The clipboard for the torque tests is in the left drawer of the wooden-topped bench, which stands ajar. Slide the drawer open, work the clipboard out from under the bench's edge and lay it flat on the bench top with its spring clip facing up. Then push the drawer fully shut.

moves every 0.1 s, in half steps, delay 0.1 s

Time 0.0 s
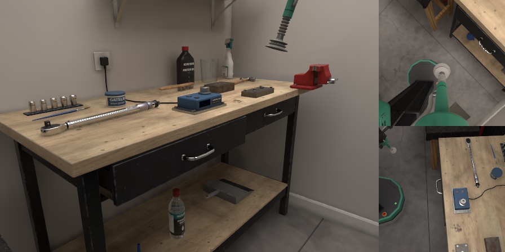C517 R541505392472596497487499599040e587395334

hold
R492514506508496496500
R483534515520488490500
R476544522528482484500
R474544523531482482500
R469550526532488491500
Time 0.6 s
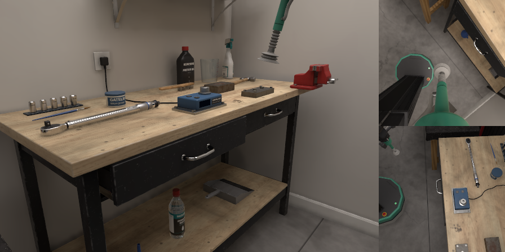C517 R537513396482598512476484596040e583396337

R464566533532494504500
R458578539531498514500
R451586541528502524500
R448588544529504528500
R450588545529504528500
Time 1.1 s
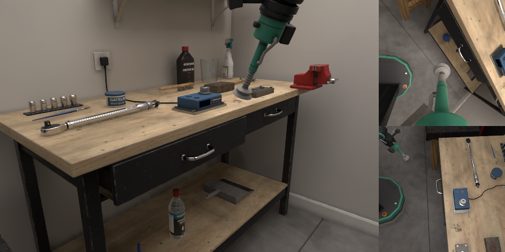C517 R526532405472589535478458588040e573402347

R452588546528504530500
R452590546528506530500
R454590546526506529500
R454590546526504531500
R454590546525502533500
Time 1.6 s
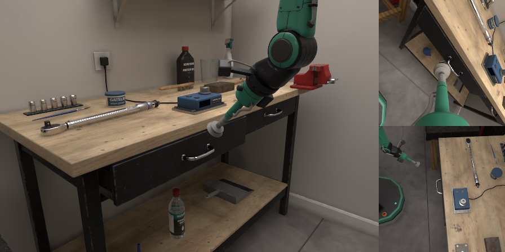C517 R511559418451566557497433574040e550435373

R455588544523502533500
R451580548521500534500
R448574551521496534500
R442562559521494534500
R435550566519492531460
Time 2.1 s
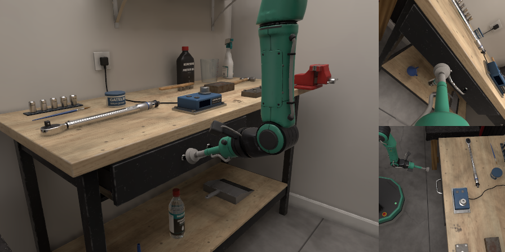C517 R498578429435539565516423562040e544469381

R438536564514494521500
R443526560508496509500
R450516551
R463512539500500500500
R478506524
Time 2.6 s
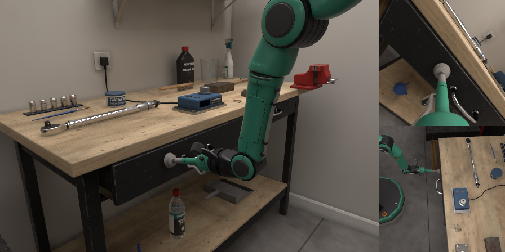C517 R481587445428524565524421556000e546495381

hold
hold
hold
R495494509
R495494509
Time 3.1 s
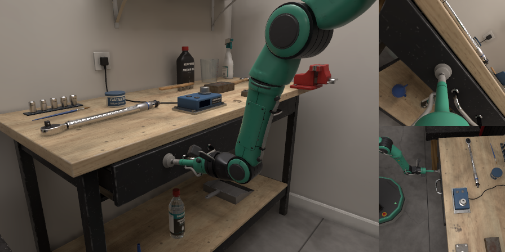C517 R481588445427522565525420555000e546498380

R506494500
R521494486
R544494466
R559492452495500494500
R571492443
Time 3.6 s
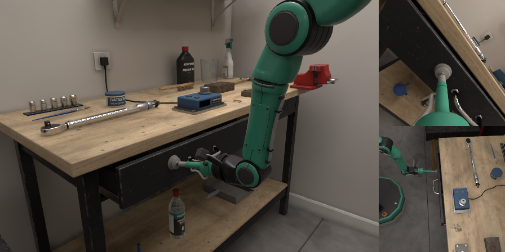C517 R488588438427521565525420554000e548496381

R574492439
R574492439
R574492439
R576492440
R576492438
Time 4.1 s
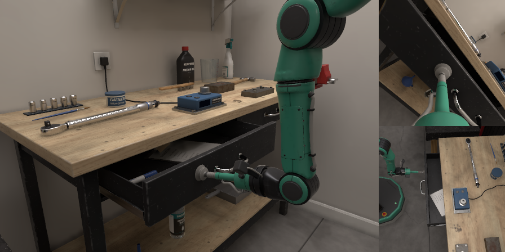C517 R508588420427521565525420554000e554495383

R578492439e536488520
R578490439e543494522
R577490441
R575490442
R566490450
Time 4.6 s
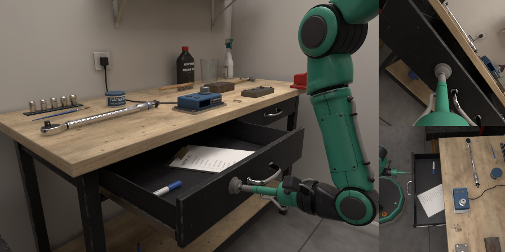C517 R526588404427521565524419554000e563499385

R554490461
R538490474
R525490487
R513490498
hold
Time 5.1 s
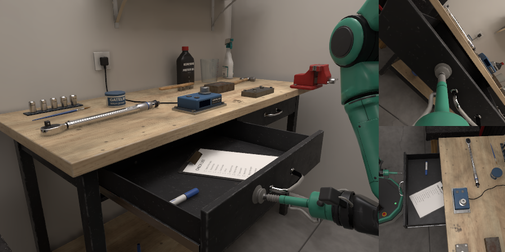C517 R537588394427521565524419554000e580503386

hold
R504490508492502498530
hold
R504490508495502496500
hold
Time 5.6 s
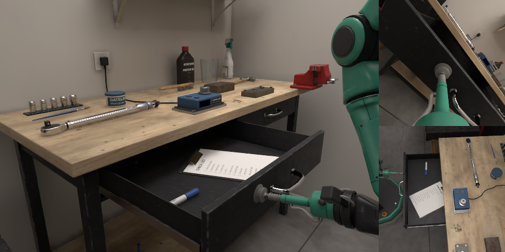C517 R538587395428522565525420554040e581502387

R502496494
R510462488496502499500
R519424487498506499500
R513408504497506497500
R502412526495504496500
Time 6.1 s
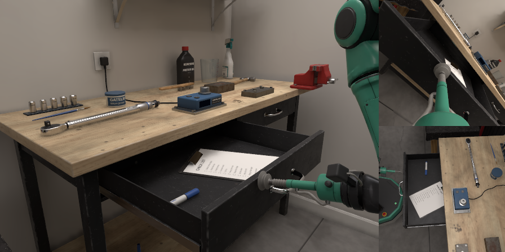C517 R541574394430525567525421556040e583489391

R493442542488504490500
R491474548479506479500
R491490548479508473500
R494496544482510469500
R495498542486508466500
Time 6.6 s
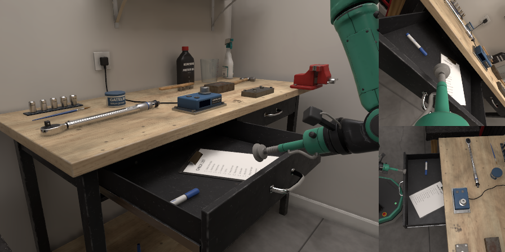C517 R539565405439545565515426565040e573464391

R496498541486508464500
R496498541486506464500
R495498542486504464500
R493498548484504465500
R492498552478502470500
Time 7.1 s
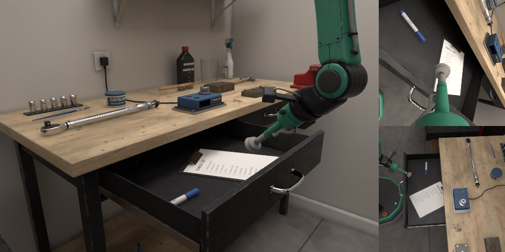C517 R538565417462569561497433574040e561440382

R491496556472500475500
R491498556468498475500
R481500548467496477500
R470504537469492480500
R459510516469488480500
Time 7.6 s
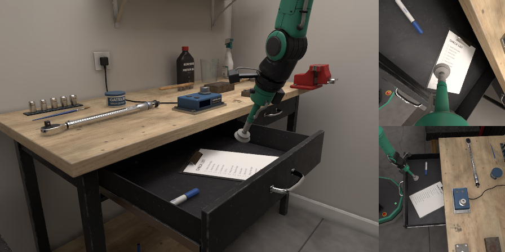C517 R533564432479589540483457588040e561429379

R456516501469486480500
R463526503471486480500
R474538515473490479500
R489544528488490477500
R501544536510488476500
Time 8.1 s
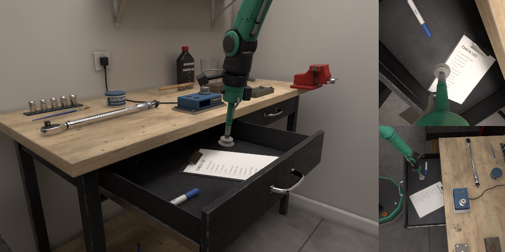C517 R523573437496599514465486593040e553444385

R507544538524488476500
R506542535527488479500
R503526524519492487500
hold
hold
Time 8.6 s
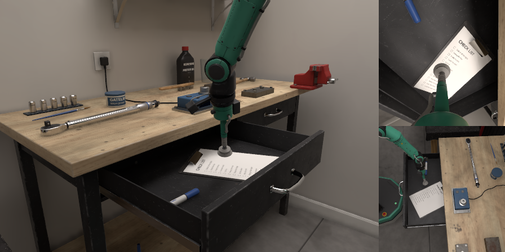C517 R524581445509595529455478587040e547454385

hold
hold
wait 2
R503498497
hold
hold
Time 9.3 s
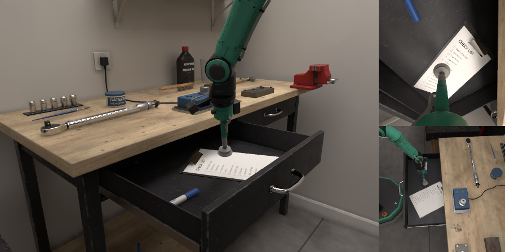C517 R524581444509595530455477587040e547453385

hold
R505528510
R509560519
R512574523
R509564524
R507550517
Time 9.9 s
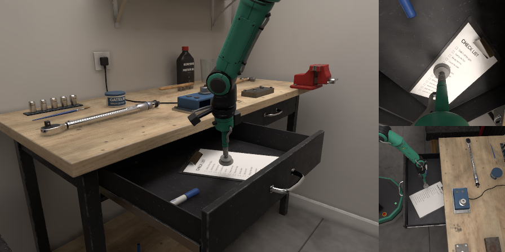C517 R526592448510595529455478587040e547464387

R505538512
R505532510
R506530508500500500460
R503520505
R500510500
